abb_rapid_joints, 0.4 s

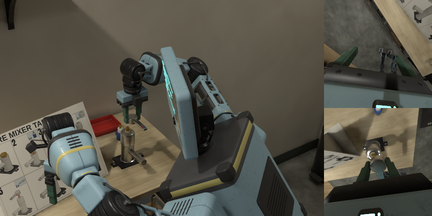R joints 158 43 -92 101 -63 105 -82, 476 -209 204, 0 0 -100, -59 -81 0, 43. L joints 2 136 60 92 128 -101 41, 484 287 257, 0 0 -100, 0 -100 0, 110. Torso joints 265. Base. Camera -88 1168 1157, 26 -81 -52, -94 -33 4
T_ROB_R: MoveAbsJ [157.9,42.7,-91.9,101.1,-62.5,104.5,-82.4], vmax, fine, tool0;
T_ROB_R: g_MoveTo 42.9;
T_ROB_L: MoveAbsJ [1.5,136.1,60.1,91.7,127.9,-101.5,41.2], vmax, fine, tool0;
T_ROB_L: g_MoveTo 110.0;
Set_torso [265.4];
Set_base [0.0,0.0,0.0];

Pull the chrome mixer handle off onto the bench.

T_ROB_R: MoveAbsJ [156.8,54.8,-91.7,120.0,-62.4,101.3,-75.8], vmax, fine, tool0;
T_ROB_R: g_MoveTo 33.1;
Set_base [-0.2,0.0,0.0];
